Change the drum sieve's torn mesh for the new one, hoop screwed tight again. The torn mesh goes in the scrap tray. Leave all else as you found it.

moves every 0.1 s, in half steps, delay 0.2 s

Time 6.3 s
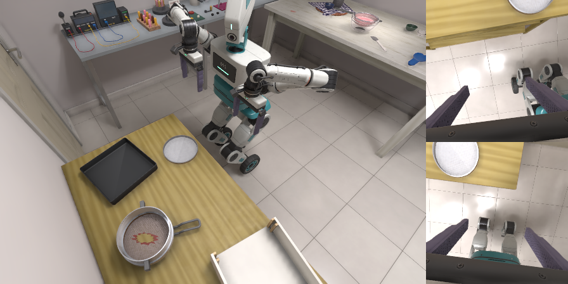C552 R480666476500600500441500581128e459613547 L543677418500600500441500581128e615626430

hold
B500500503
B500500510
B500500520
L502500500 B500500531
B500500540
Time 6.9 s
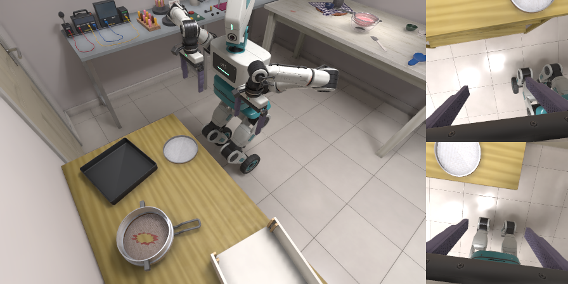C552 R482666474500600500439500579128e459613544 L546677418500600500438500579128e618626432

R502500498 B500500549
B500500556
L502500500 B500500563
L502500500 B500500568
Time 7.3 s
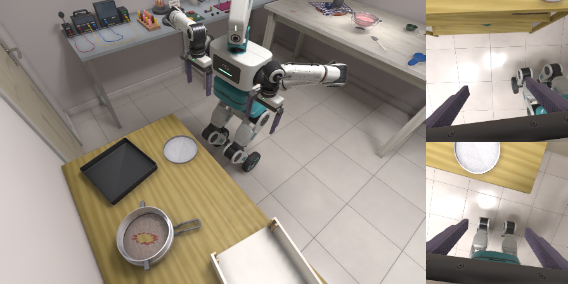C552 R494666463500600500426500567128e459613530 L567677419500600500426500567128e633626443

B500500573
B500500576
B500500578
B500500578
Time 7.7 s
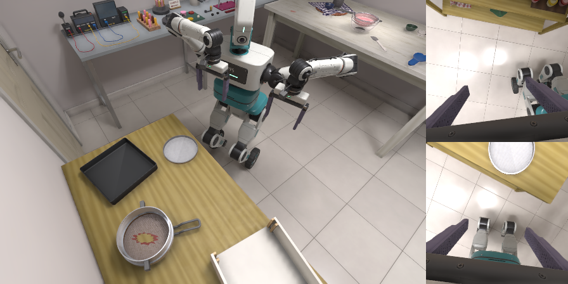C552 R512666452500600500413500549128e463613511 L594677426500600500413500549128e652626464

B500500577
B500500574
B500500570
B500500566
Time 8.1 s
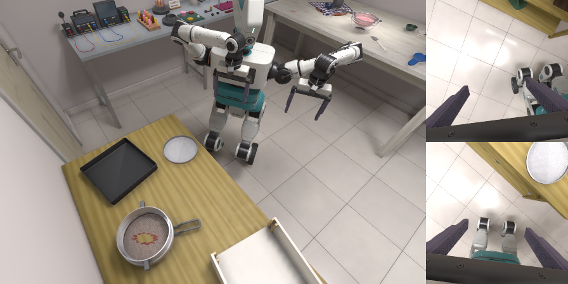C552 R531666446500600500404500529128e472613491 L616677437500600500404500529128e667626490

B500500560
B500500553
B500500544
B500500535
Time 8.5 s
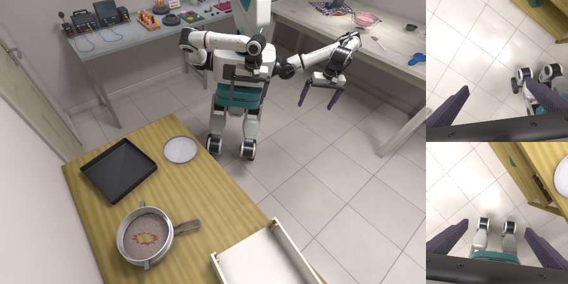C552 R550666444500600500400500509128e482613477 L635677453500600500400500509128e674626513

B500500526
R498500500 L498500498 B500500517
hold
B505500500
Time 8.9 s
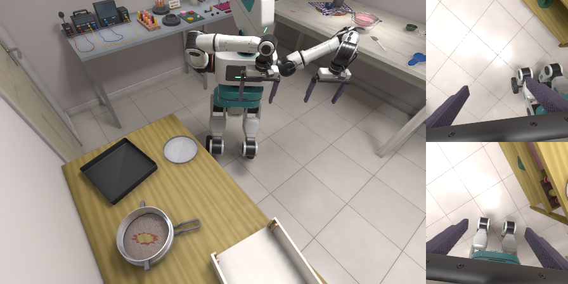C552 R556666444500600500400500502128e487613471 L641677459500600500400500502128e675626524

B515500499
B525500500
B535500500
B544500500
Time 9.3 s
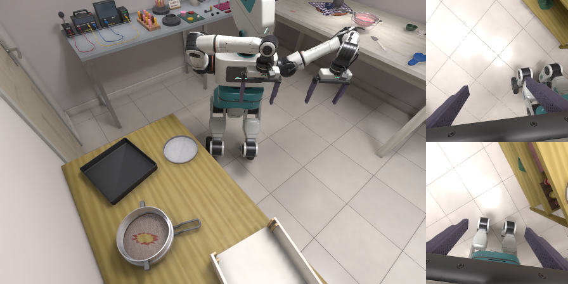C552 R556666437500600500400500502128e487613466 L640677451500600500400500502128e675626518

B551500500
B557500500
B561500500
B564500500
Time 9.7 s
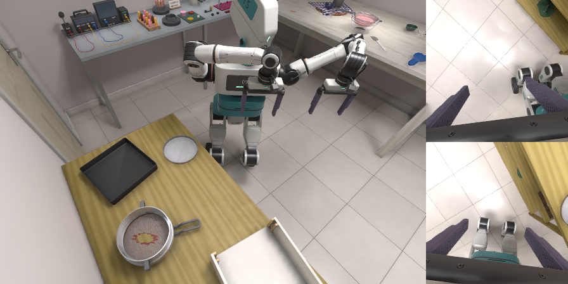C552 R555666413500600500400500502128e486613444 L640677428500600500400500502128e674626496

B566500500
B566500500
B564500500
B561500500
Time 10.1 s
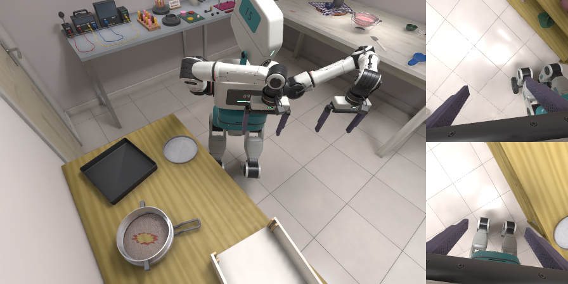C552 R555666387500600500400500502128e486613414 L639677402500600500400500502128e674626466

B556500500
B550500500
B542500500
B533500500
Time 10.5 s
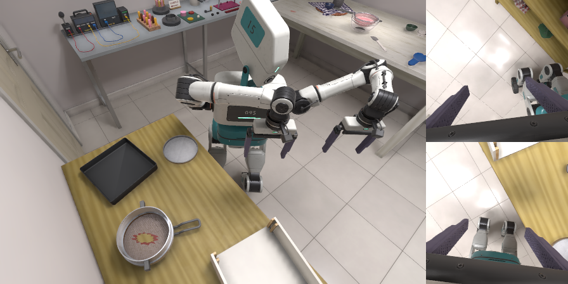C552 R554666359500600500400500502128e485613389 L638677374500600500400500502128e673626441

B524500500
B514500500
hold
hold
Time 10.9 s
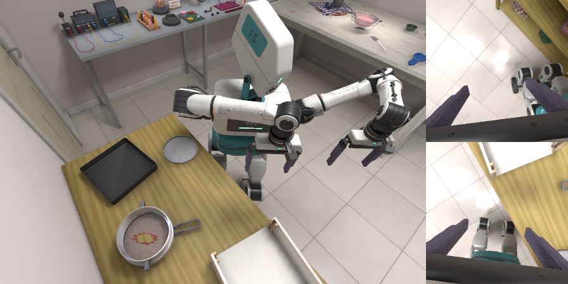C552 R554666350500600500400500502128e485613377 L638677364500600500400500502128e673626430

hold
hold
hold
hold
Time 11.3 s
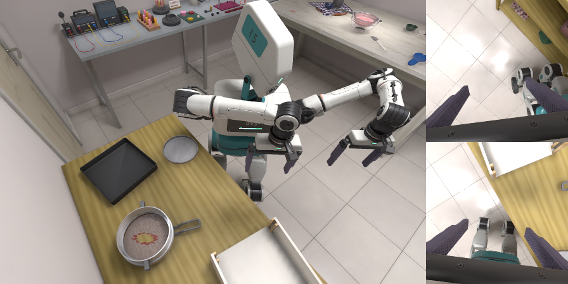C552 R554666351500600500400500502128e485613378 L638677365500600500400500502128e673626430

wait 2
L500500500498500502500
L502502502496500504500
L504504502496500508500e510518514
L502506502494498510500
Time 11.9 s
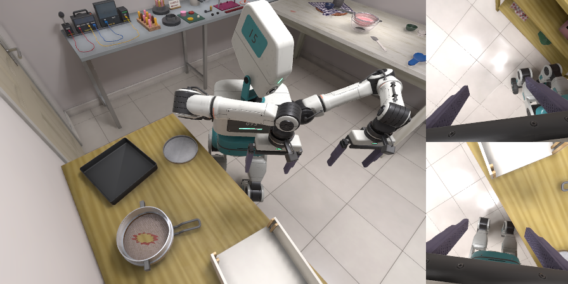C552 R554666350500600500400500502128e485613378 L638677365498600498400499502128e674628431

L498506500492500512500e518532520
L496508500490502516500e520540520
L492510498488504518500e522550520
L486512494488506518500e522554512
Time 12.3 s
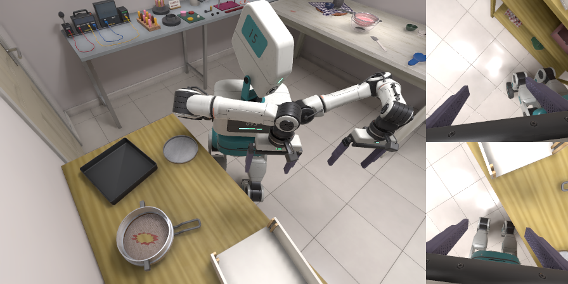C552 R554666350500600500400500502128e485613378 L638679365486599491401487503128e678635435

L478510492488508520500e520556504
L472508489486510520500
L464508487486514520500
L456506487486516520500e514560480
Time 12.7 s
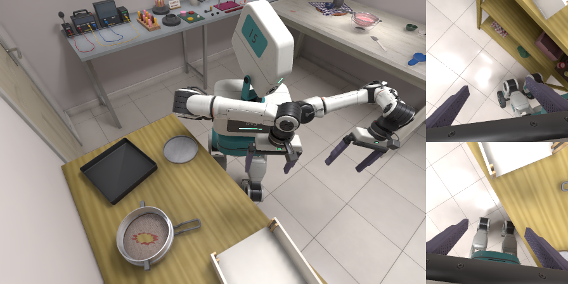C552 R554666350500600500400500502128e485613378 L632681363471594483405472513128e682648436

L448500485486518518500e511558468
L442496485484522516500e509552464
L438494487484524514500e505544458
L438488489484524510500e501536452
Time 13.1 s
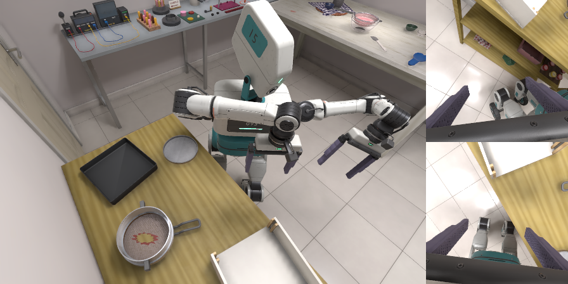C552 R554666350500600500400500502128e485613378 L620681360455587478413462531128e685660430

L438488493486524508500e497528450
Re502498500 L440486495488522506500e495518454
L446486497488522504500e491510458
L450486499488520502500e493506460
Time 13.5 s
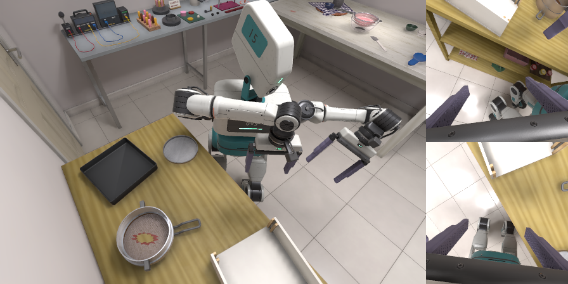C552 R554666350500600500400500502128e485613378 L607678358447582479422462549128e684667419

Re498498500 L458490503490516500500e493500468
L466490503492514500500e492498476
L476492502494510500500e494500482
L484496500496506500500e496500490
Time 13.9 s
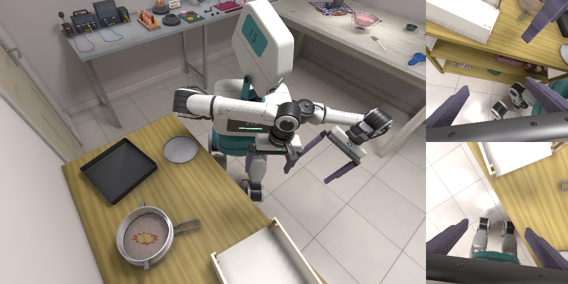C552 R554666350500600500400500502128e485612378 L598676359444580480429466561128e683667411

L492498500e498500496
hold
hold
hold
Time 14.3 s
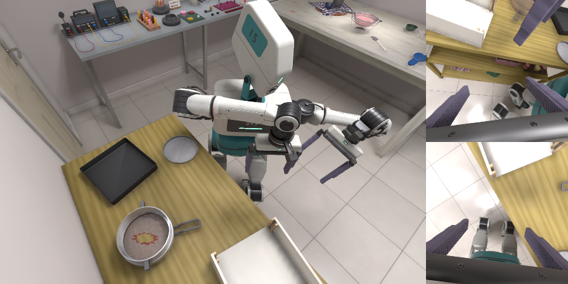C552 R554666350500600500400500502128e485613378 L597676359444580479430467563128e682667409

R488502492500514500460 L500500500500500500460
R474504483500532500460 L500500500500500500460
R461506475500546500460 L500500500500500500460
R453508471500556500500
R449508469500560500460 L500500500500500500460
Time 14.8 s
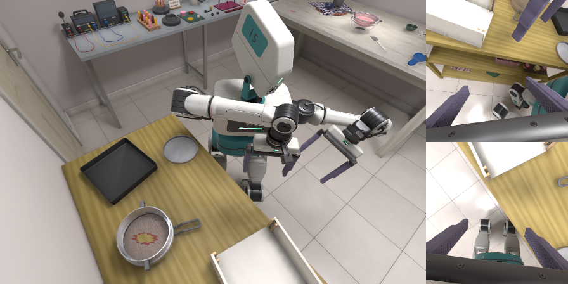C552 R549667347500600500403500524111e481612378 L597676359444580479430467563107e682667409

R449508467500560500460e472496513 L496500498500502500476
R449508467500560500460e476496512 L474504491498504500500
R449508467500560500460e476498510 L448508481496506500500
R449508467500560500472e478498508 L421510472492510500500e466504419
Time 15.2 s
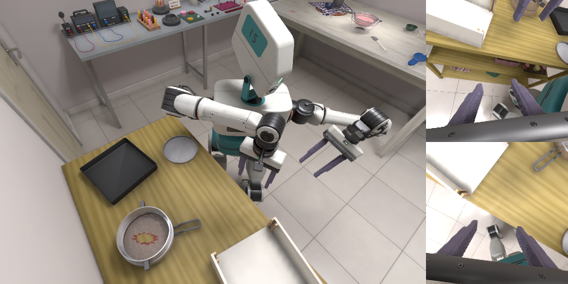C552 R538669340500600500424500565060e475612380 L595676358443580480431467564064e681668406

R449508467500560502500e480498506 L405512464490514500500e454502407
R449510467500560502500e482498506 L399514462490514500500
R449510467500560500500 L397516460490514500500
R449508467500560500500 L397514460488514500500
